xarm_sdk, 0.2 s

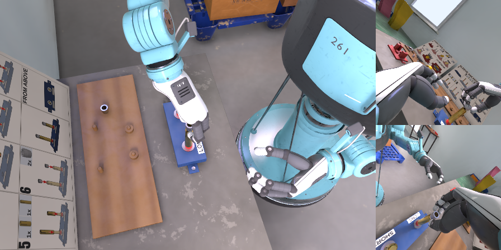R 507 -141 133, 0 -1 -100, 15 99 -1, 23, tips 15 28 124, 24 66 126, 7 66 125. L 459 9 123, 43 -90 0, -90 -43 0, 31, tips 15 -23 124, 21 -70 125, 4 -70 125. Base. Camera 722 67 720, -32 -32 -89, -74 68 3
right.set_servo_cartesian([506.5, -141.3, 133.3, -179.1, -0.2, 171.2])
right.set_gripper_position(207)
right.move_thumb(15.3, 27.7, 124.3)
right.move_index(24.0, 65.9, 125.9)
right.move_middle(6.8, 66.4, 125.0)
left.set_servo_cartesian([458.8, 8.9, 122.7, -150.5, -89.8, -94.3])
left.set_gripper_position(278)
left.move_thumb(15.1, -23.4, 124.3)
left.move_index(21.1, -69.7, 125.1)
left.move_middle(4.1, -69.9, 125.2)
base.move(0.0, 0.0, 0.0)

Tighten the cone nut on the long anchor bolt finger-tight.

right.set_servo_cartesian([506.7, -140.1, 133.3, -179.1, -0.1, 197.6])
right.set_gripper_position(210)
right.move_thumb(15.4, 27.6, 124.4)
left.set_servo_cartesian([458.7, 9.1, 122.8, -139.4, -89.8, -105.4])
left.set_gripper_position(279)
left.move_thumb(15.3, -24.2, 124.3)
left.move_index(21.1, -69.3, 125.6)
left.move_middle(4.2, -69.6, 125.4)
base.move(0.0, -0.1, 0.0)
